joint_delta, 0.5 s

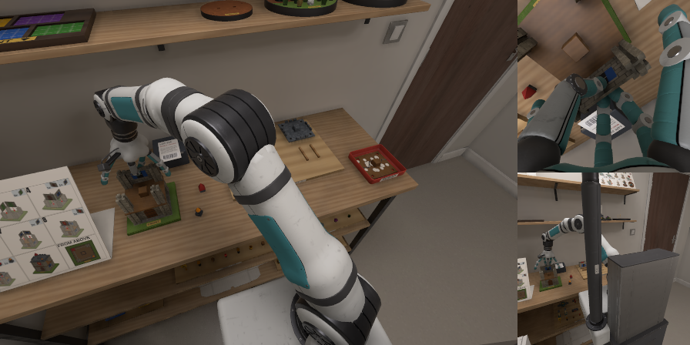R joints -33 35 77 7 60 29, 605 383 150, 8 17 -98, 100 1 8, 2, tips 0 -8 146, 89 -29 145, 6 8 147, -6 8 147, -89 -29 145. Torso joints 624. Base. Head -18 49. Camera 16 165 716, 62 -20 -76, -30 -95 0

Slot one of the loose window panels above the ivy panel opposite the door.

R499505505500489499498t500506497i500500500m496496497r504496497l500500500 B500500500 E501500
